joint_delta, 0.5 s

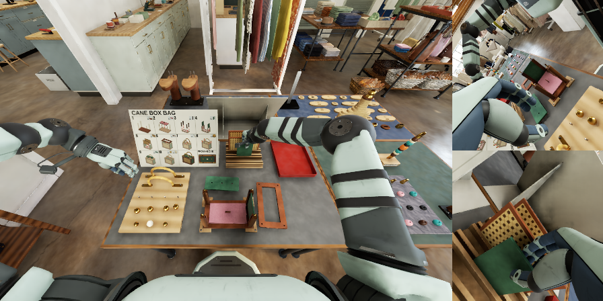R joints 107 12 42 76 30 8 -30, 647 -99 100, 4 -1 -100, 99 16 4, 16, tips 13 26 104, 18 54 105, 4 55 105, -11 55 102. L joints 161 47 -12 102 -6 -71 -116, 387 325 251, -3 -17 -98, 14 97 -17, 30, tips 12 -18 105, 20 -60 105, 5 -61 106, -8 -34 56. Torso joints 743. Base. Head 0 50. Camera 132 2 679, 64 0 -77, 0 -100 0

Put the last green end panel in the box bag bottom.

R500500500500500500500486t500508500i500492500m500493500r500491500 L500500500500500500500499t500500500i500500500m500500500r500500500 B500500500 E501500
